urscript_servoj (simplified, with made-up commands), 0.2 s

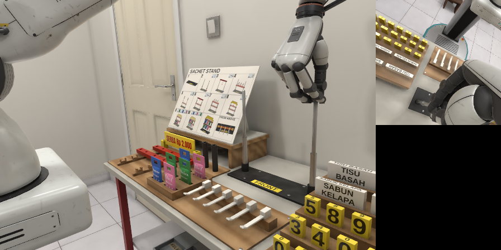R joints 11 52 44 -40 117 140, 752 -160 270, 42 -9 -90, -89 16 -43, 0, tips 20 60 175, 32 67 174, 8 67 173, -14 61 80, -31 59 72. Torso joints 565. Base. Camera 89 -514 376, 57 79 -22, 80 -60 -7
servoj([0.1924, 0.9119, 0.7739, -0.6965, 2.0354, 2.4498])
rq_move(255)
set_thumb([0.020, 0.060, 0.175])
set_index([0.032, 0.067, 0.174])
set_middle([0.008, 0.067, 0.173])
set_ring([-0.014, 0.061, 0.080])
set_little([-0.031, 0.059, 0.072])
set_torso([0.565])
set_base([0.000, 0.000, 0.0000])

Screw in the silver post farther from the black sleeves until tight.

servoj([0.2061, 0.9319, 0.7387, -0.6212, 2.0500, 2.7976])
set_thumb([0.025, 0.087, 0.163])
set_index([0.030, 0.061, 0.172])
set_middle([0.008, 0.063, 0.170])
set_little([-0.030, 0.059, 0.072])
set_base([0.000, 0.000, 0.0004])
